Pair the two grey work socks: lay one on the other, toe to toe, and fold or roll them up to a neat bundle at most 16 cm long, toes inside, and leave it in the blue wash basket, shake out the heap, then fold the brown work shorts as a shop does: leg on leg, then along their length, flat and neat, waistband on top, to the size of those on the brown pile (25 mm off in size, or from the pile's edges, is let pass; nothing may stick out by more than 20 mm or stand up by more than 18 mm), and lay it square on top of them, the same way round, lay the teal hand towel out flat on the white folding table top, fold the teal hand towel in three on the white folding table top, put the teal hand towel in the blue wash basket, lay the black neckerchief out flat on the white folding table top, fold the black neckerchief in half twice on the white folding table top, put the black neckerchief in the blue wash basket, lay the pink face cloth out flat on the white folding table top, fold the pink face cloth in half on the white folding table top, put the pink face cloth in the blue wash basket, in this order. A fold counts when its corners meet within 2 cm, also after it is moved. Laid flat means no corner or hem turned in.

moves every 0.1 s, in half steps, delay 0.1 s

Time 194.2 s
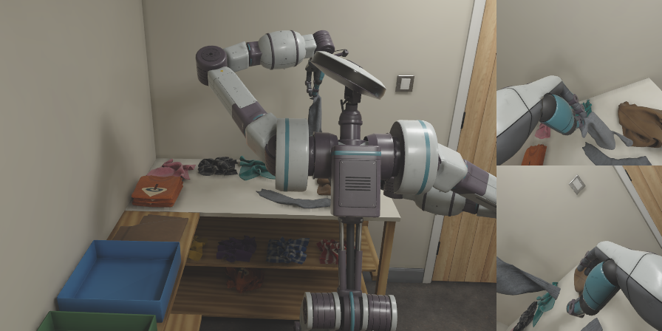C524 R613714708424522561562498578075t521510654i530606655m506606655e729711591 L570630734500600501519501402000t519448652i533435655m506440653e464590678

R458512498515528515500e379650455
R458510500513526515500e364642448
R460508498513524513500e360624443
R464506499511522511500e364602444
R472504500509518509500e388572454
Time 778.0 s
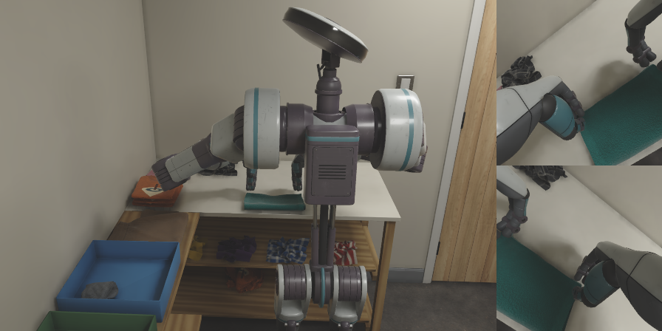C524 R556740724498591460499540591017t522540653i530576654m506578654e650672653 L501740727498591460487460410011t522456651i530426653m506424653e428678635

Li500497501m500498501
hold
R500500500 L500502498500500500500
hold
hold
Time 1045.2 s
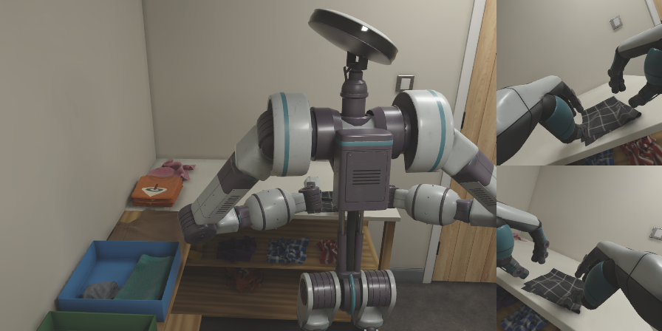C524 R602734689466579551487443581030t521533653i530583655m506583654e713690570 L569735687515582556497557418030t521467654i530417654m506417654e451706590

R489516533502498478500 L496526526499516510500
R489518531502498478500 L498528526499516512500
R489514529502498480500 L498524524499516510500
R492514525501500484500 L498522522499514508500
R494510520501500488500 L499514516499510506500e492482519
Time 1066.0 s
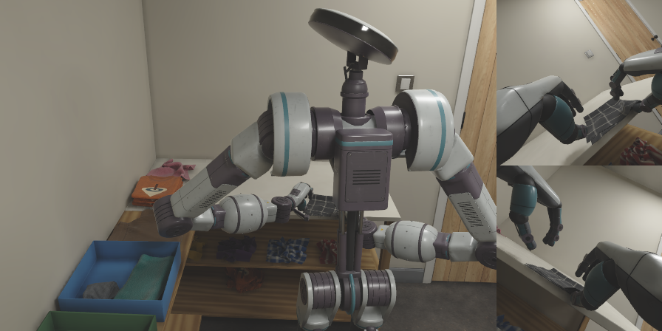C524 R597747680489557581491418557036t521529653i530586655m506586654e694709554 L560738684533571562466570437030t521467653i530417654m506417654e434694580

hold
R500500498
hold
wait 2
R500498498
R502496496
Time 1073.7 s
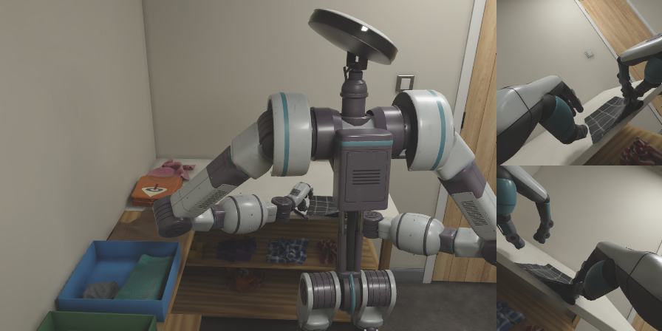C524 R602745680492566575493425565000t521547654i529564655m506561653e697707551 L560738684534571562466570437030t521467653i530417654m506417654e433694580

hold
R500500500
hold
Rt504536484i499475488
R500498502502498500500t503526489i500484493m500499498
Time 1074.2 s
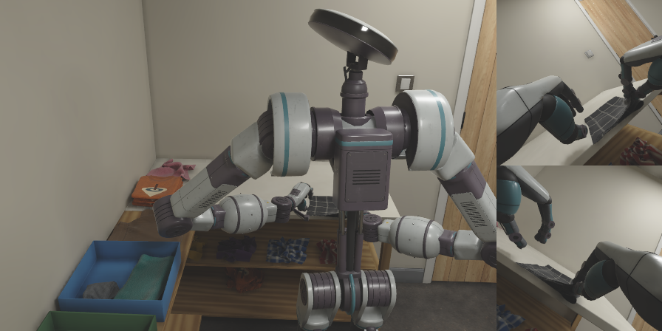C524 R602745679492564576493423564000t521547654i529564655m506560653e696707551 L560738684533571562466570437030t521467653i530417654m506417654e433694580

R500496502t501505496i500501498m500510500
R502494504502500500500t499491499i499513499m500515501
R500494504t501486501i498516501m500516503
R500494504502500500500t501485502i499514500m500511502
R500496502504500500500t500494501i500505500
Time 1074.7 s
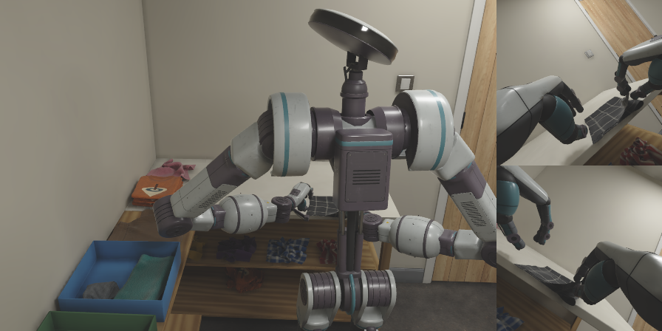C524 R602744680492563577493423563017t521540653i530578656m506576654e696707551 L560738684533571562466570437030t521467653i530417654m506417654e433694580

R500496502i500499499e503496506
R500496502t500501500e503496506
R502496504502500500500
hold
hold
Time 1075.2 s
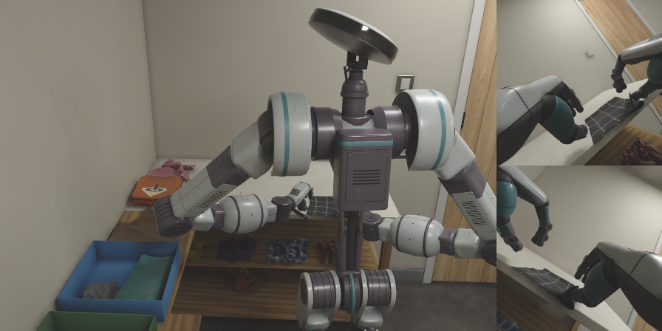C524 R602743681491562578493421561022t521537653i530579655m506580654e697707552 L560738684533571562466570437030t521467653i530417654m506417654e434694580

hold
R498500496
R497500492
R497500484
R496500480
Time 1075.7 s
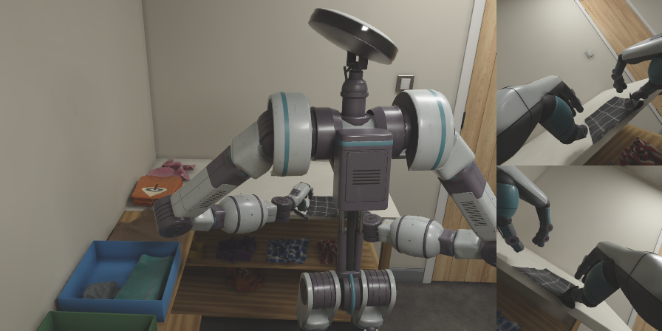C524 R601743679491561578493421561022t521537653i530579655m506580655e697707551 L560738684533571562466570437030t521467653i530417654m506417654e434694580

R496500476498498500500
R496498474496498500500
R500494474492496499500
R500490476488494499500
R501486486484494499500
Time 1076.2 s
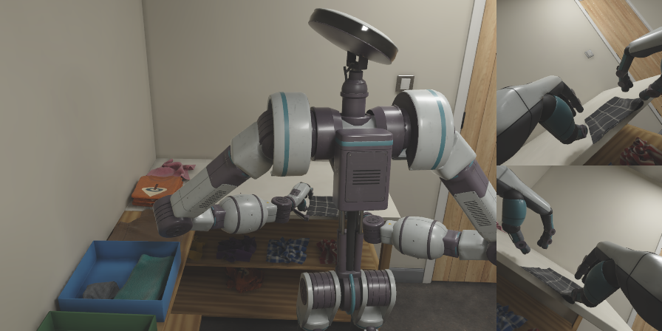C524 R601742672490566575491424565022t521537653i530579655m506580654e700704548 L560738684534571562466570437030t521467653i530417654m506417654e434694580

R502484496482494498500
R505480507480494496500
R505476508478494496500
R505476510480494496500e536466549
R505478510484494497500
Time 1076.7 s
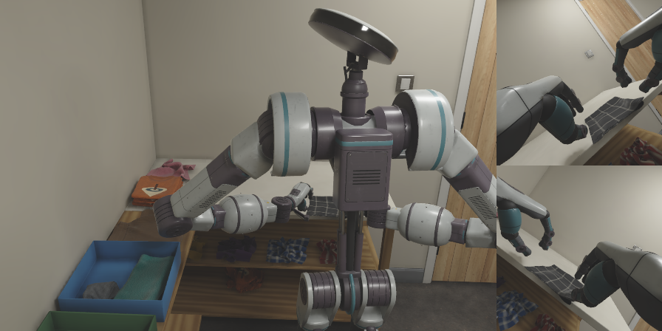C524 R602737672488578562486437576022t521537653i530579655m506580654e708697556 L560738684533571562466570437030t521467653i530417654m506417654e434694580

R505482508488496497500
R503486506490496499500
hold
hold
hold
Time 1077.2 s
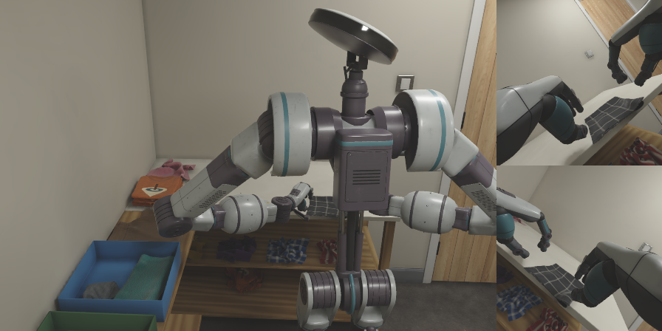C524 R602735674487582556483443580022t521537653i530579655m506580655e712693561 L560738684533571562466570437030t521467653i530417654m506417654e434694580

hold
R500498500
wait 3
R501500508t500497500i500503500m500503500
R502500518t500493500i500507500m500507500
R501500530m500506500
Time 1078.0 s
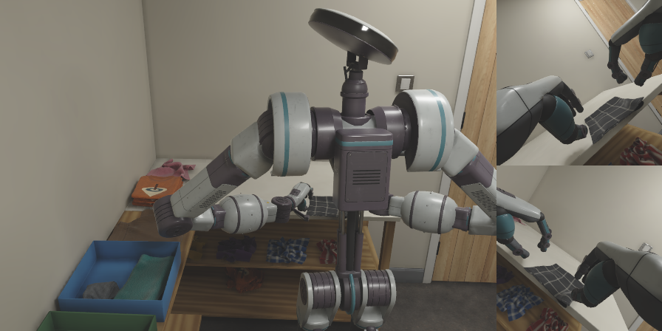C524 R603735675487582556483443580025t521535653i530581655m506581654e711693562 L560738684533571562466570437030t521467653i530417654m506417654e434694580

R503502538
R502500546
R502500550
R501500554e488506539
R501500552e488506539
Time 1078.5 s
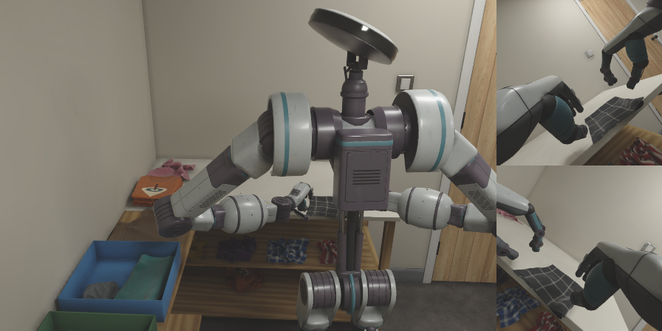C524 R603735686487582556483443580036t521530653i530586655m506586655e709695570 L560738684533571562466570437030t521467653i530417654m506417654e434694580

R501500552e489506537
R500500550500502500500e487506535
R500500550
R498502548
R498508550
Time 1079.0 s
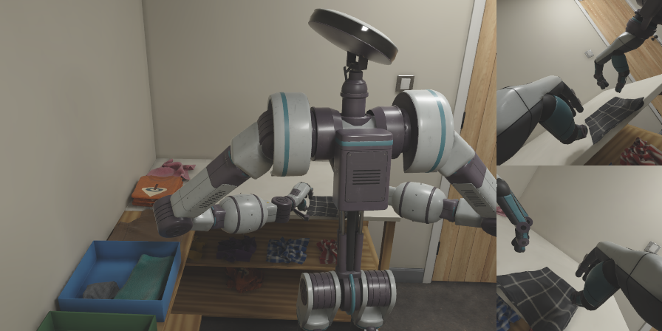C524 R603735699488582556483443580036t521530653i530586655m506586655e705697579 L560738684533571562466570438030t521467653i530417654m506417654e434694580

R497512554
R493522552500502500500
R492528545
R493532530e477516514
R497528516e484512505
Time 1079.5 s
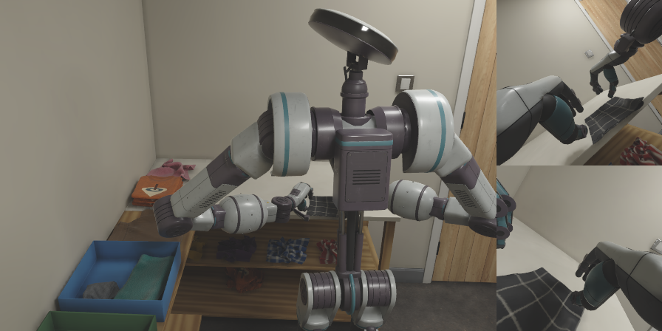C524 R602740712489582556484443581036t521530653i530586655m506586655e699701585 L560738684533571562466570437030t521467653i530417654m506417654e434694580

R498526504e486512497
R500522500500502500500e490510495
R500512500
hold
hold
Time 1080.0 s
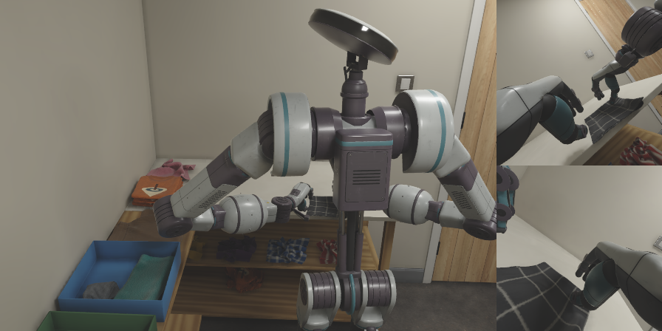C524 R601745713489582556485443581036t521530653i530586655m506586655e697703585 L560738684533571562466570437030t521467653i530417654m506417654e434694580

hold
R500502500
R500504500
R500504500
R500504500
R500504500
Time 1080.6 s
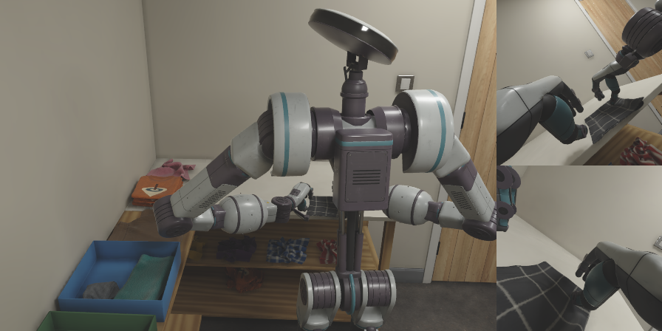C524 R601746713489582556485443581036t521530653i530586655m506586655e696703584 L560738684533571562466570437030t521467653i530417654m506417654e434694580

hold
hold
hold
R500502500
R500504500
R500504500
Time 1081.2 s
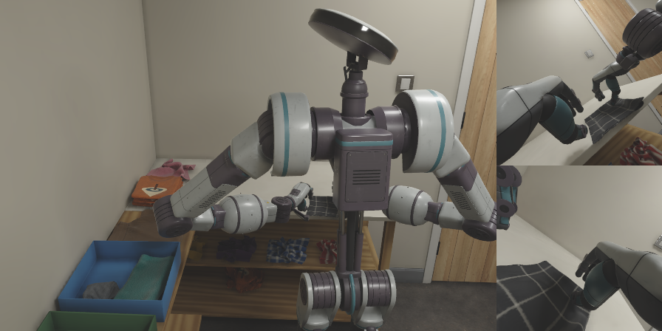C524 R601747713489582556485443581036t521530653i530586655m506586655e696703584 L560738684533571562466570437030t521467653i530417654m506417654e434694580

R500506500
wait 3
Rt500497500
R500504500
Rt500496500
Rt500496501
R500504502
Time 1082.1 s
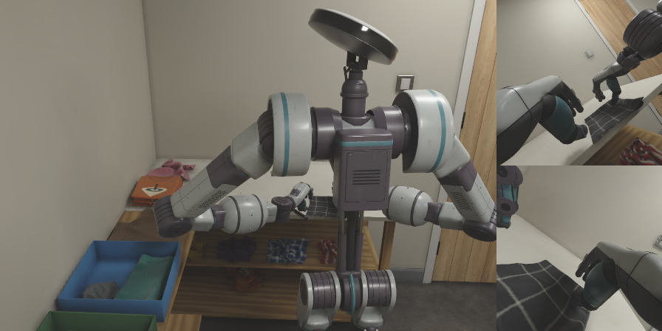C524 R601747713489582556485443581034t521531653i530586655m506586655e696703584 L560738684533571562466570437030t521467653i530417654m506417654e434694580

Rt500495501
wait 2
R500504504t500494501
R499504510
R499504514
R500504518
R500504518t499494501
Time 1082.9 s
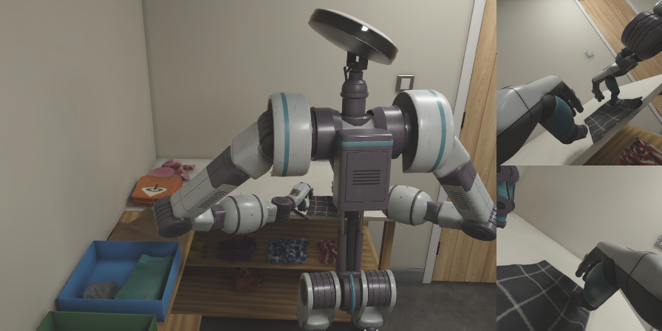C524 R601747715489582556484443581036t522530653i530586655m506586655e695703586 L560738684533571562466570437030t521467653i530417654m506417654e434694580

R500504518
R499504516
R501504516
R500504518
R500504518t500496501
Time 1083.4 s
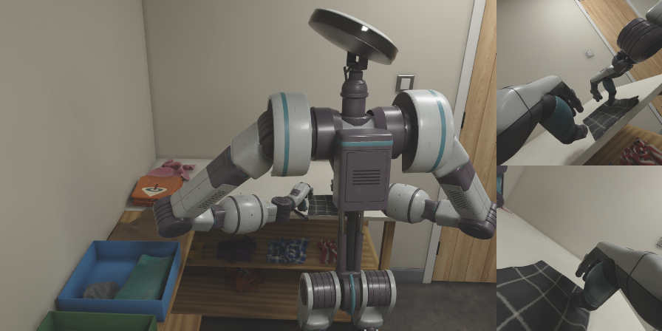C524 R601747719489582556485443581037t521529653i530586655m506586655e694704588 L560738684533571562466570437030t521467653i530417654m506417654e434694580

R500504518
R501504516t500497500
R501504514t500498500
hold
hold
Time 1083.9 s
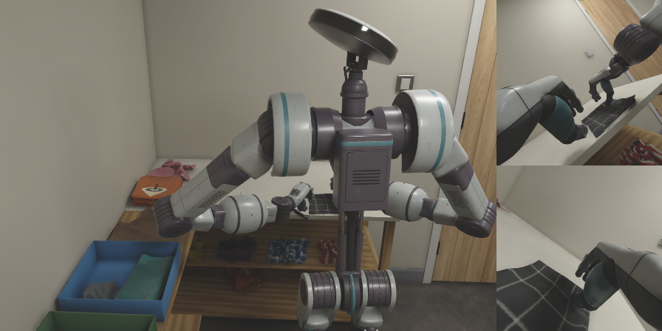C524 R601747722489582556485443581038t522528653i530586655m506586655e693704590 L560738684533571562466570437030t521467653i530417654m506417654e434694580

Rt499499500
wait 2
R500494500t499499500
R500486500
R498472498t500501500
R499464494
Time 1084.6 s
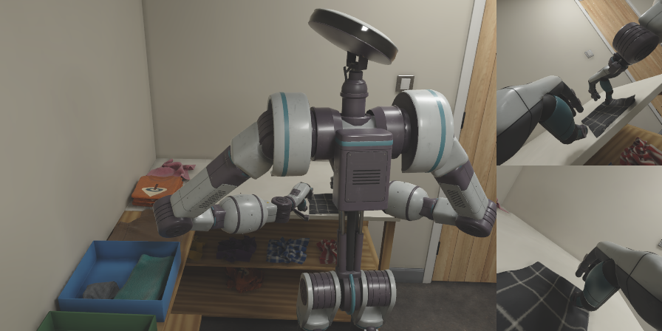C524 R601744722489582556485443581038t521528653i530586655m506586655e694703591 L560738684533571562466570437030t521467653i530417654m506417654e434694580

R501464488502498500500
R502472480
R503480470504496500500
R503486462504496500500e522490474
R506492450504496500500e527490464
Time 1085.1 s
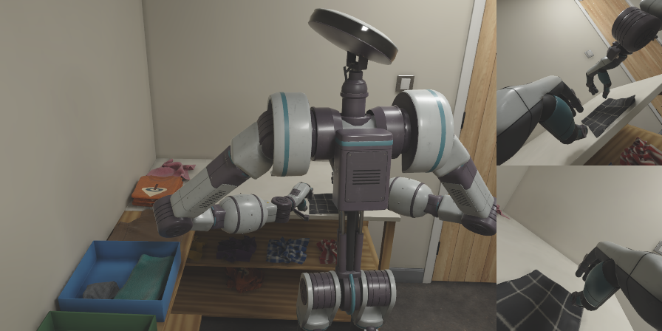C524 R601737716488581558483441579037t521529653i530586655m506586655e699700587 L560738684534571562466570437030t521467653i530417654m506417654e434694580

R507492444504496500500e526490458
R509496441504496502500e524492452
R509496447
R506502454502498500500
R505500468502498500500
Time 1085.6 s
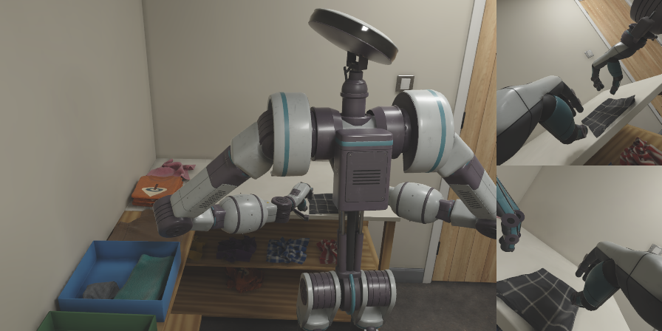C524 R603735702485579560481438577037t521529653i530586655m506586655e704698576 L560738684534571562466570437030t521467653i530417654m506417654e434694580

R502500482
hold
R500502500
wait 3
Rt500497500i500504500m500504500 Lt500504500i500496500m500496500
Rt500494500i500507500m500507500 Lt500508500i500492500m500493500
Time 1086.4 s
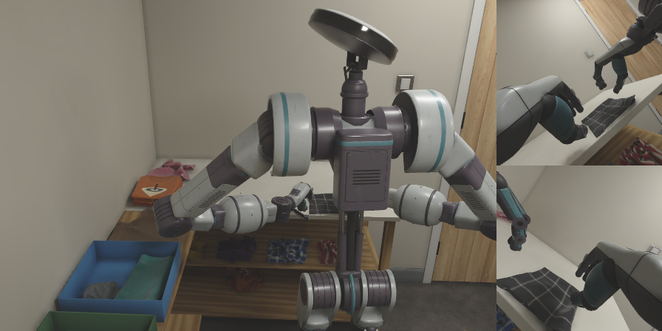C524 R603735700485579560481438576038t521529653i530587655m506587655e705698574 L560738684533571562466570437032t521468653i530416654m506416654e434694580

Rt500490500i500510500m500510500 Lt500510500i500490500m500490500
Rt501489500i500510500m500510500 Lt500511500i500489500m500489500
Rt501489500i500511500m500511500 Lt500511500i500489500m500489500
Rt500492500 Lt500511500i500490500m500490500
hold
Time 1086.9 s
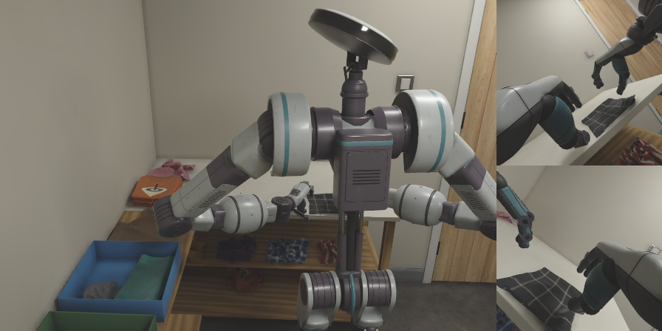C524 R603735700485579560481438576069t521514653i530603655m506603655e705698574 L560738684533571562466570437065t521485653i530399655m506399654e434694580

hold
hold
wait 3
R500500496 L500502498
R503500486502500500500 L502502496
R504502472504498500500 L505502492502500498500
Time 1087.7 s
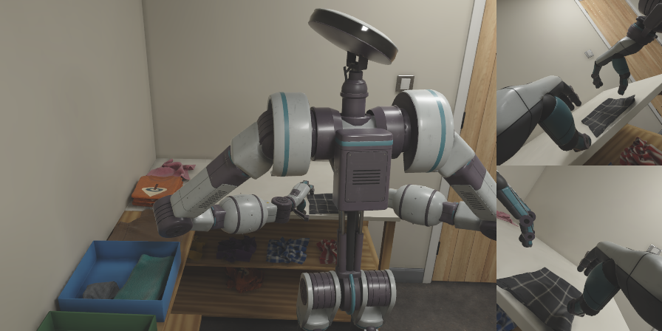C524 R604736699485578560481438576071t521512653i530604655m506604655e705698573 L560738684533571562466570437072t521488653i530396655m506396654e434694580

R506502460506498501500e512496461 L509502489
R506502454508496503500 L513506487502498498500
R508504451508496503500 L515506489
R508508451508496503500 L515512489504498500500
R508506455510496503500 L513512491504496498500
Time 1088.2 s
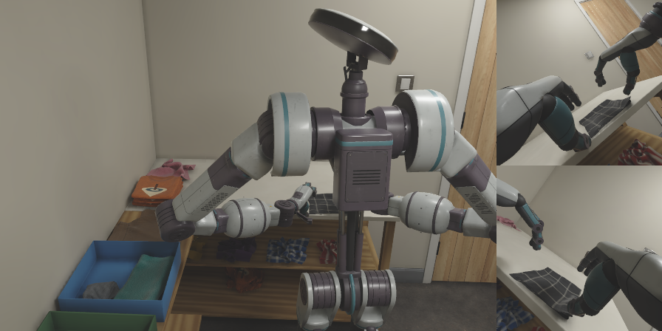C524 R605736688481574564480433571071t521512653i530604655m506604655e708697560 L564740681534569564468572439072t521488653i530396655m506396654e436698578

R505508462510496503500e497504446 L513514493
R505508468510498501500e494506453 L514514497502498498500
R504510478510498503500 L514518497504498500500
R503512486508496503500 L512520497504498498500
R501514494508496503500 L512516501
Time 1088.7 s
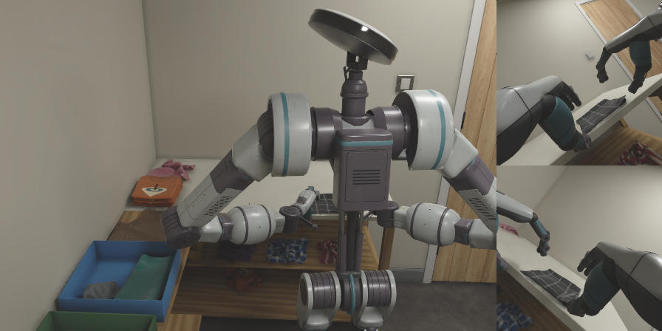C524 R606738681478568570479427565071t521512653i530604655m506604655e706699548 L567744680533567566470574440072t521488653i530396655m506396654e441703575

R500520500 L513520507502498498500
R500530504504500500500 L515526511
R499538508 L515528515502500498500e523516508
R499544508502500500500 L512530519e521512510
R497546510502500502500 L511530517504500500500e521514508
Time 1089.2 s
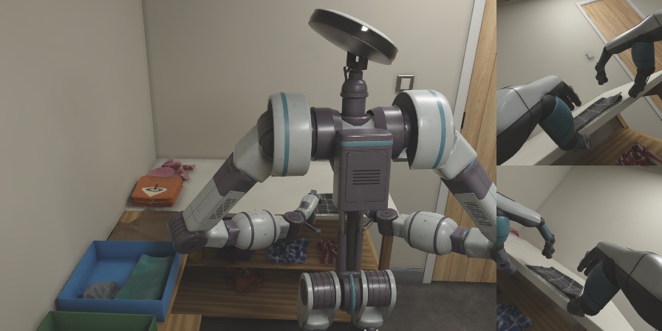C524 R606745682477565572479424562071t521512653i530604655m506604655e699705544 L571750683534565568471576441072t521488653i530396655m506396654e447707576

R499546510 L507528513
R499544506 L503528506
R499534506502500500500 L501522506500500498500
R500532504 L502522504
R502528502 L500520502
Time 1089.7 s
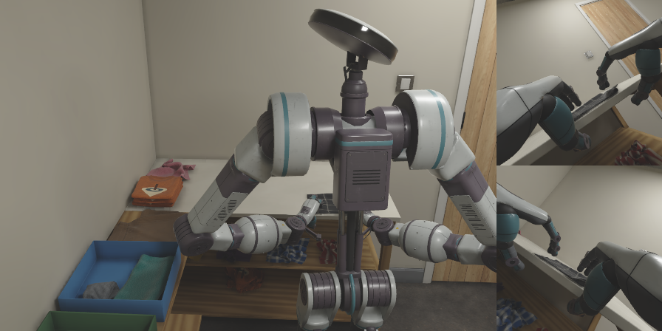C524 R606756683476564573480423561071t521512653i530604655m506604655e695708545 L572757686534564569472577442072t521488653i530396655m506396654e451710576

R502520502 L500514502
R500512502
L500504500
hold
hold
hold
